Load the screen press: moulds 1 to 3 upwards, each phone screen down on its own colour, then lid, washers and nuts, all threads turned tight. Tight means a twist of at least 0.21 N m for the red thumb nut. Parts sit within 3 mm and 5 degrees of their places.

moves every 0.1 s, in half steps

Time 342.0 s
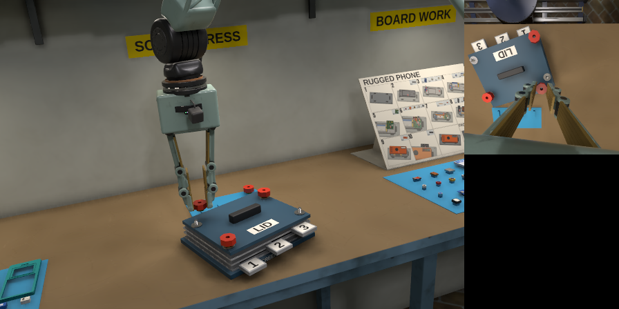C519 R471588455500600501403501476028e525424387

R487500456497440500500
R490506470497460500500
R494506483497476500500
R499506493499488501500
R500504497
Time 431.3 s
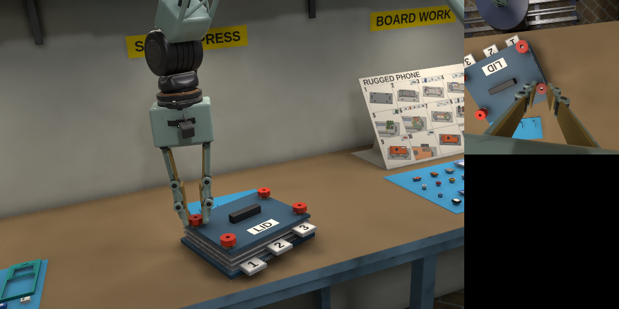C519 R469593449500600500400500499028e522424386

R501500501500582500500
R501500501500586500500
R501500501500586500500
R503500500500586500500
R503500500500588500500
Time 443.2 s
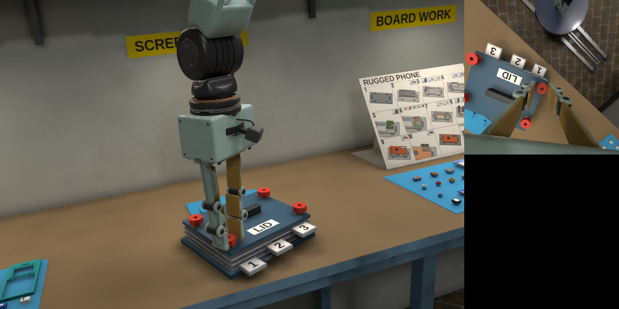C519 R487594425500600500439500421036e532413373

hold
hold
R500500500500482500500
R500500500500450500500
R500500500500426500500
R500500500500416500500
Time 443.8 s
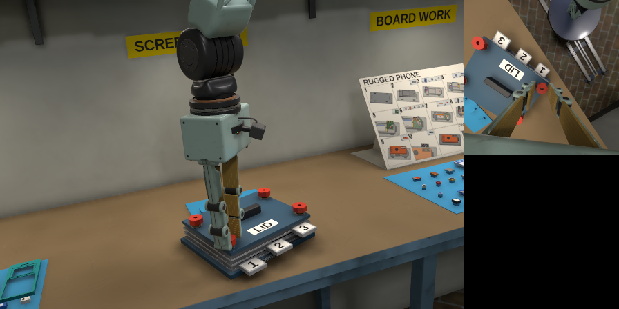C519 R487594425500600500465500406036e532413373

R500500500500416500500
R500500500500416500500
R501500499500416500500
R501500499500416500500
R500500500500416500500
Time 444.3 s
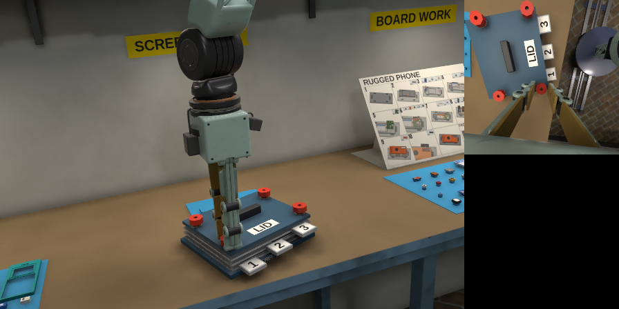C519 R487594425500600500539500408036e532413373

R499500501500416500500
R500500500500424500500
R500500500500454500500
R500500500500482500500
hold
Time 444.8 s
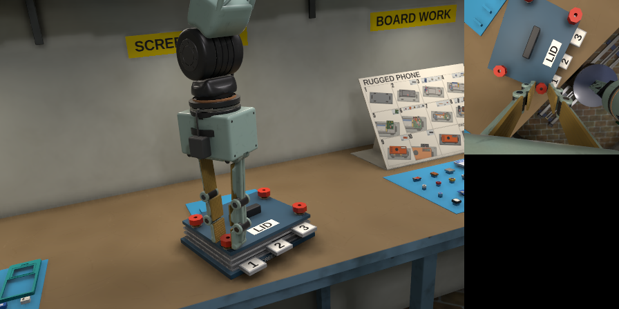C519 R487594425500600500580500439036e531413373

R500500500500502500463
hold
hold
hold
R501500499
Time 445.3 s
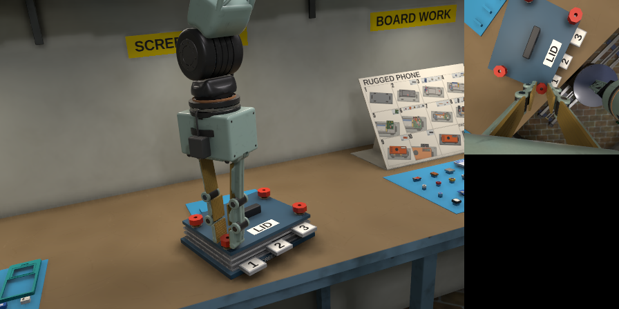C519 R487594425500600500579500439029e531413373

hold
R501500499500508500500
R501500499500536500500
R501500499500568500500
R501500499500584500500
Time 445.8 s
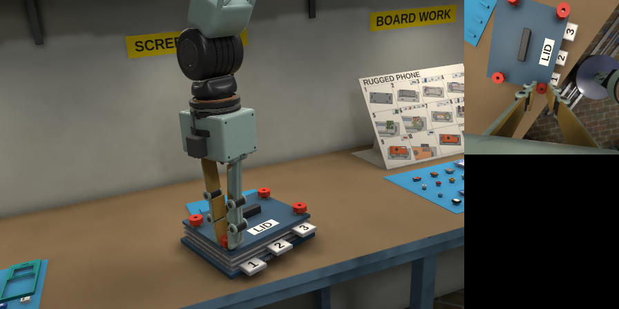C519 R487594425500600500563500422028e532413373

R501500499500588500500
R500500500500588500500
R500500500500588500500
R500500500500588500500
R500500500500586500500
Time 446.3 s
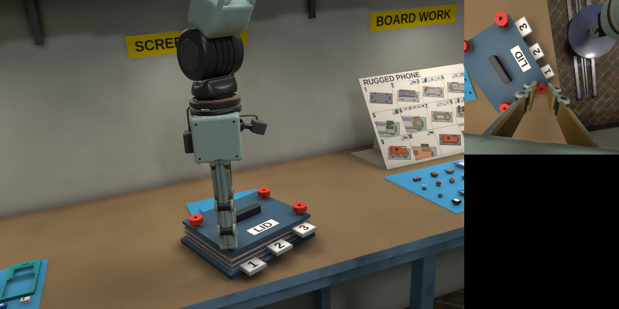C519 R487594425500600500492500400029e532413372

R500500500500564500500
R499500501500534500500
hold
hold
R499500501500502500510
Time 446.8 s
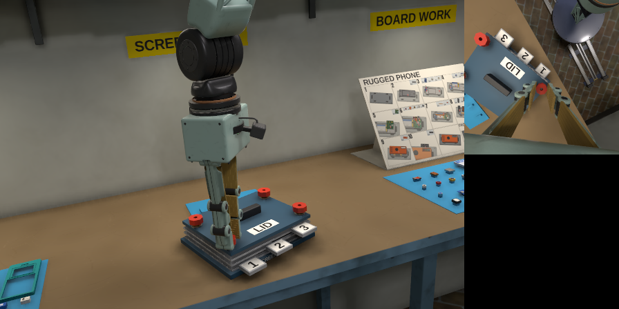C519 R487594425500600500465500406030e531413372

R499500501500502500506
hold
hold
hold
hold
R500486500500498500500
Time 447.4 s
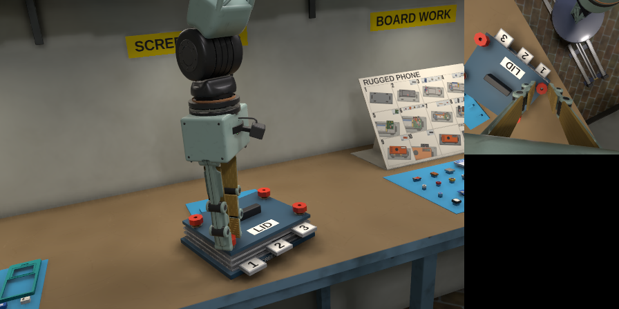C519 R487594425500600500464500407037e531413372

R501474501500492500500
R504468510500472500500
R507476518500452500500
R510486527500434500500
R511494528500426500500
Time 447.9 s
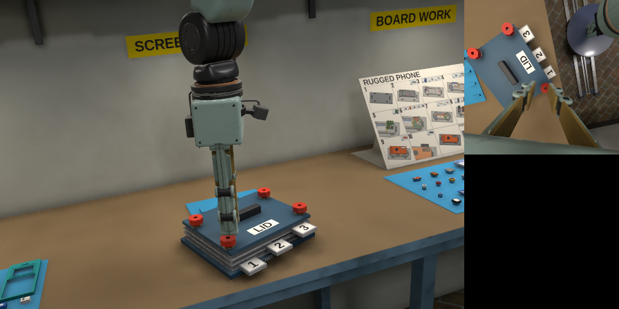C519 R488588429500600500501500400037e535411371

R511502531500422500500
R513502530500420500500
R513500530501420499500
R513500530501420499500
R510500530501420499500
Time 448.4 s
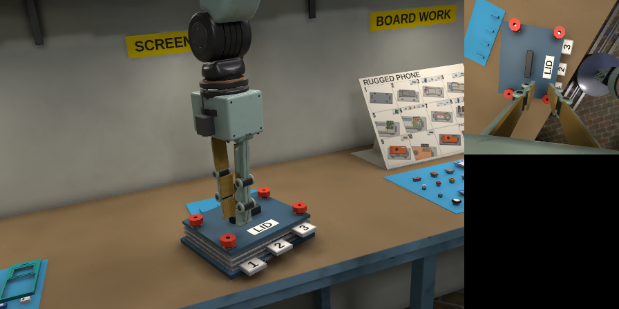C519 R492588437500600500566500425037e537413375

R511500531500420500500
R513500530500422500500
R513500530503422500500
R511500528503420500500
R513500530501420499500
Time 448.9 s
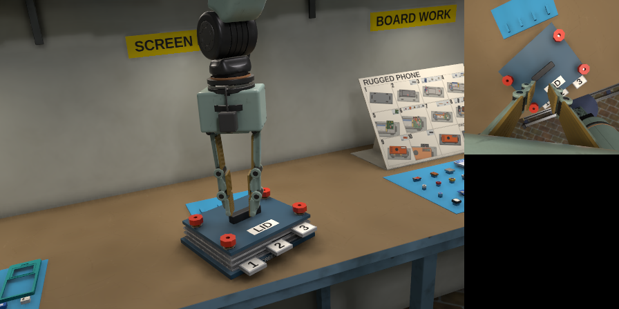C519 R495588444500600500599500487037e538414379

R513502533500420500500
R511500531500420500500
R513500530503420500500
R511500528503420500500
R513500530501420499500
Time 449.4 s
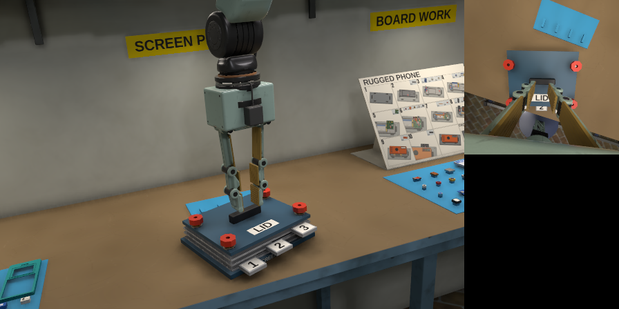C519 R498588452500600500583500556037e539416384

R511500531501422499500
R511500528500422500500
R511500528500420500500
R511500531503420500500
R513502530503422500500
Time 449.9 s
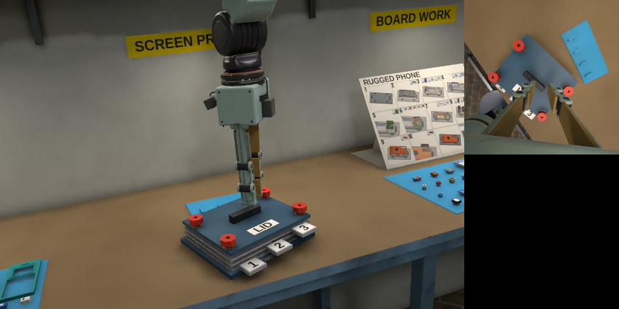C519 R501588460500600500526500597037e541418388

R513500530501422501500
R511500531500420500500
R513498530501420499500
R511500528501420499500
R511500531503420500500
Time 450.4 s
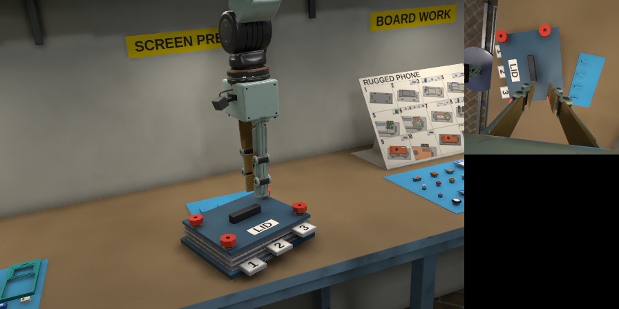C519 R504588467500600500456500590037e542420392

R511502531501420501500
R514500528500422500500
R513500530501422499500
R511500528503422500500
R510500527501426501500
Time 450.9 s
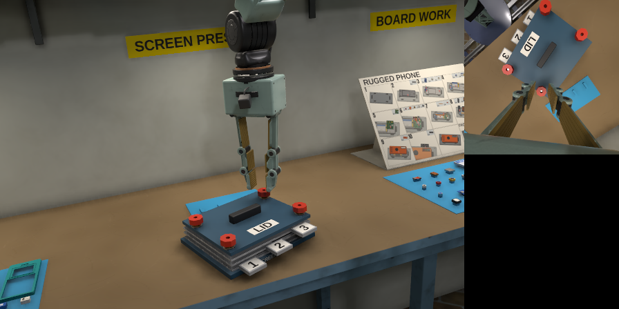C519 R507588475500600500408500540037e544422397

R508502525500436500500
R507506518501454499500
R504510510501472499500
R503508503501488501500
R500504503501496501500
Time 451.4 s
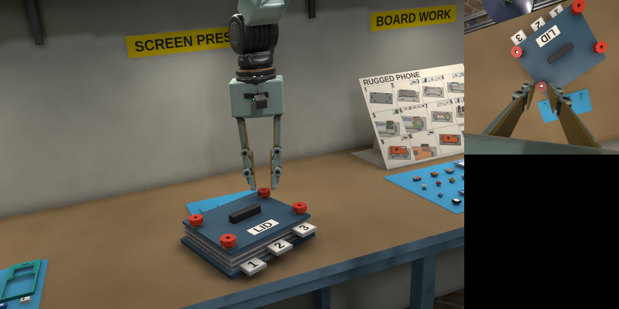C519 R508589478500600500401500511037e544424400

hold
hold
hold
R501510499
R501518499
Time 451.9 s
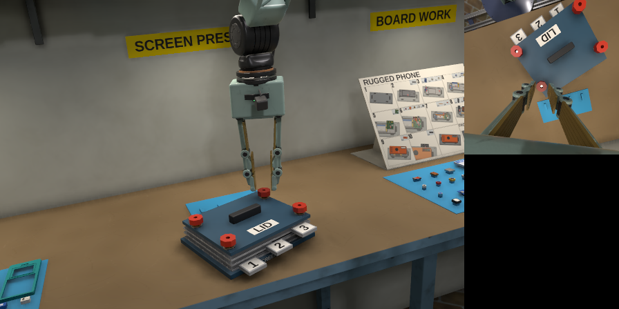C519 R508591478500600500401500510037e544424400

R500522500
R499516499
hold
R500504500
hold
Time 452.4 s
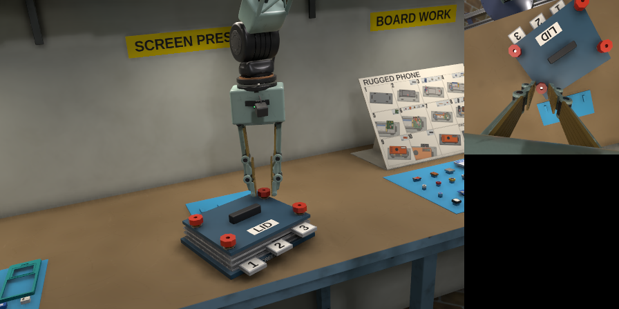C519 R508593478500600500401500510037e543426402

R500500500500500500463
hold
R500500500
hold
hold
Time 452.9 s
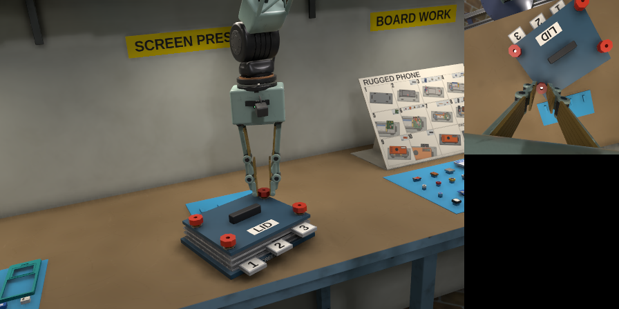C519 R508593478500600500401500510028e543426402

hold
R500500500500518500500
R500500500500552500500
R500500500500576500500
R500500500500584500500
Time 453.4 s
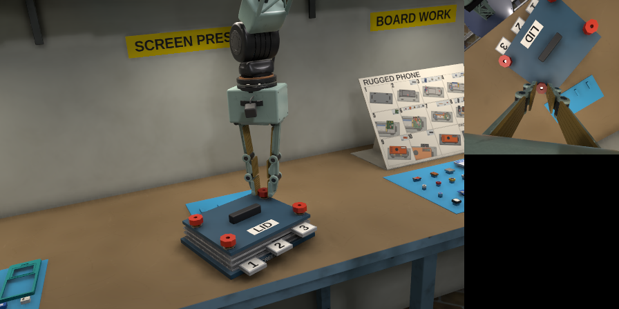C519 R508593478500600500412500547028e543426401

R500500500500584500500
R500500500500586500500
R500500500500586500500
R500500500500586500500
R500500500500584500500
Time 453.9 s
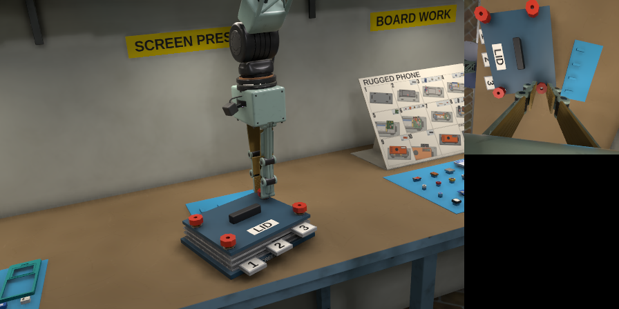C519 R508593478500600500469500595028e543426401

R500500500500586500500
R500500500500586500500
R500500500500586500500
R500500500499584501500
R500500500499586501500
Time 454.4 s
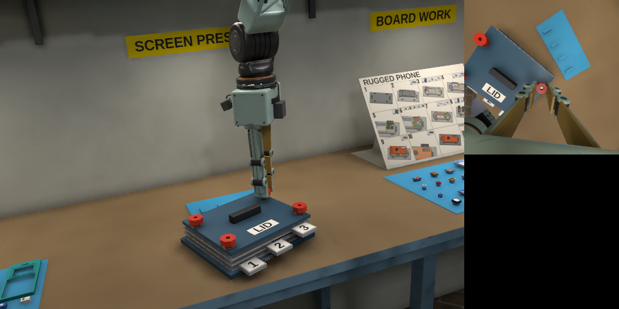C519 R508593478500600500543500590028e543426401

R500500500500586500500
R500500500500586500500
R500500500499586501500
R500500500499586501500
R500500500500586500500
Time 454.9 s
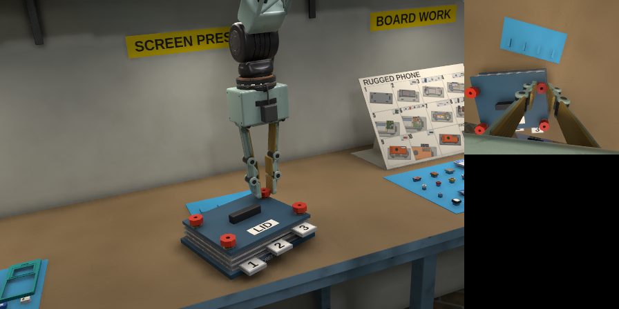C519 R508593478500600500594500535028e543426401

R500500500500586500500
R500500500500586500500
R500500500500588500500
R500500500500588500500
R500500500500586500500
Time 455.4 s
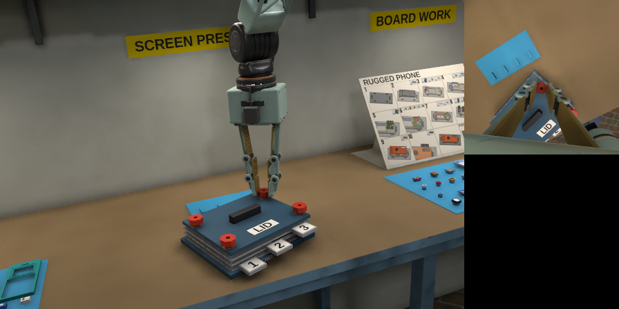C519 R508594478500600500592500460028e543426402

R500500500500586500500
R500500500500588500500
R500500500500588500500
R500500500500586500500
R500500500500586500500
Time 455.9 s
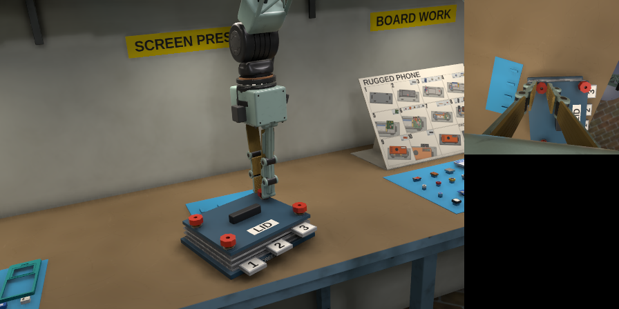C519 R508594478500600500539500408028e543426402

R500500500500588500500
R500500500500570500500
R500500500500538500500
hold
hold
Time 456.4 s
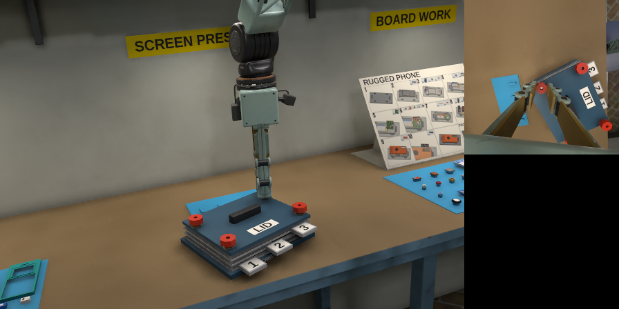C519 R508594478500600500502500400030e543426402

R500500500500504500507
hold
hold
hold
hold
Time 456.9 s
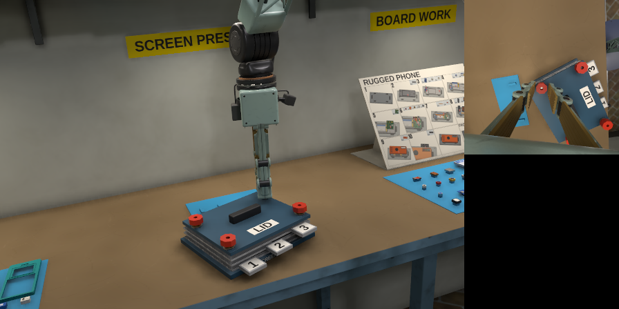C519 R508594478500600500501500400037e543426402

hold
R500490500
R501476499500500500540
R503456494500500500540
R507444484500500500540
R520442460500500500540
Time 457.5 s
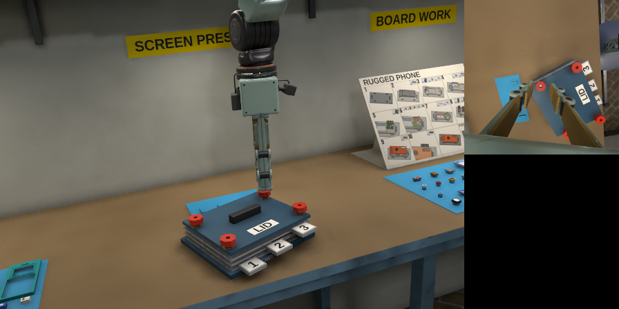C519 R509586477500600500500500400053e545422397

R531448438500500500540
R541454422500500500540
R544456417497500500529
R544460414
R541462419
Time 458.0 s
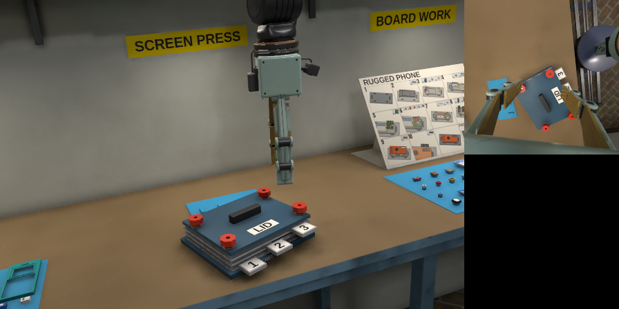C519 R519574458499600501500501400110e555409378

R534468432497500497500
R527474448
R517484463
R511492477
R504496490
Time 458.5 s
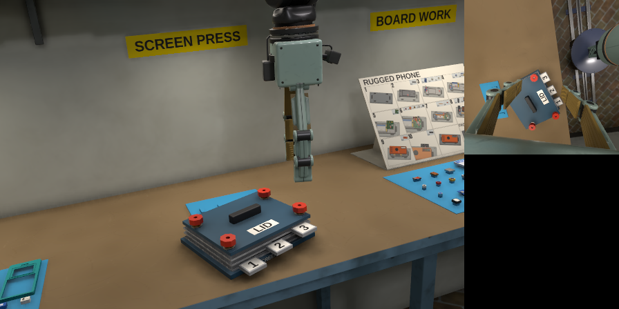C519 R525568445500600502500502400110e560402366

R501498496
hold
hold
hold
hold
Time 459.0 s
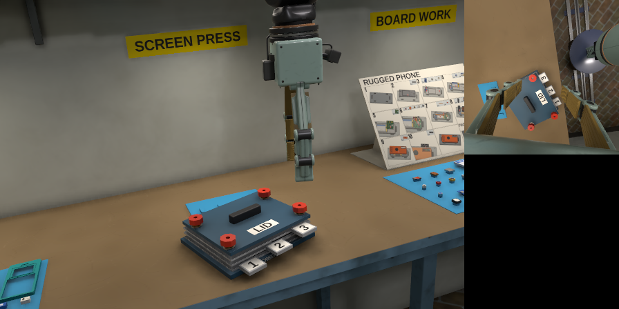C519 R525568445500600500500500400110e560402366

hold
hold
hold
hold
hold
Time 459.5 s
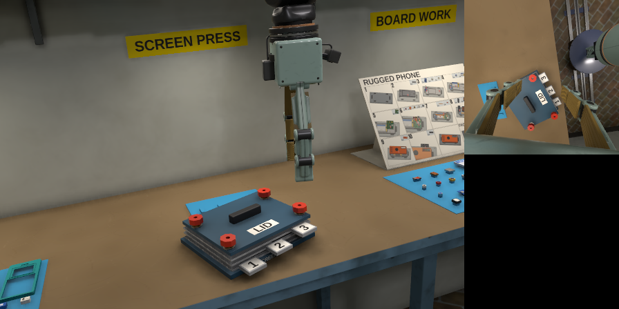C519 R525568445500600500500500400110e560402366

hold
hold
hold
hold
hold
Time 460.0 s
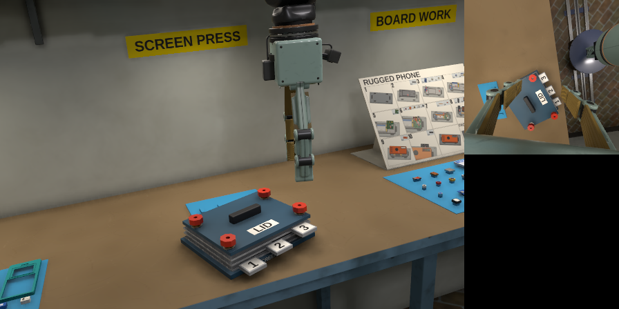C519 R525568445500600500500500400110e560402366

done
